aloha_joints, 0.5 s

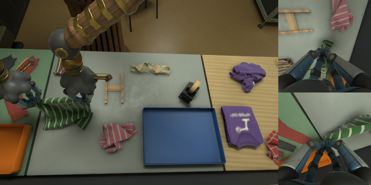R joints 38 87 -116 103 73 -62 51, 678 -160 154, 13 1 -99, 93 33 13, 0, tips 0 -9 179, 11 -1 178, 2 10 177, -8 2 179. L joints 25 99 -126 107 71 -51 -45, 672 80 173, 24 -1 -97, 69 70 16, 0, tips 0 8 183, 9 -3 182, -1 -11 184, -12 1 183. Torso joints 480. Base. Camera 890 266 800, -37 7 -93, 1 100 7
[0.433, 1.725, -2.206, 1.863, 1.236, -0.893, -0.783, 0.00, 0.000, 0.008, 0.183, 0.009, -0.003, 0.182, -0.001, -0.011, 0.184, -0.012, 0.001, 0.183, 0.672, 1.516, -2.023, 1.794, 1.267, -1.089, 0.892, 0.00, 0.000, -0.009, 0.179, 0.011, -0.001, 0.178, 0.002, 0.010, 0.177, -0.008, 0.002, 0.179, 0.480, 0.000, 0.000, 0.000]

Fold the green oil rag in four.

[0.438, 1.663, -2.246, 1.941, 1.039, -0.929, -0.617, 0.00, 0.000, -0.026, 0.162, -0.031, 0.000, 0.152, 0.000, 0.036, 0.151, 0.031, 0.000, 0.151, 0.692, 1.469, -2.069, 1.847, 1.174, -1.080, 0.963, 0.00, 0.000, 0.015, 0.162, -0.022, 0.000, 0.153, 0.000, -0.021, 0.154, 0.026, 0.000, 0.152, 0.481, 0.000, 0.000, 0.000]
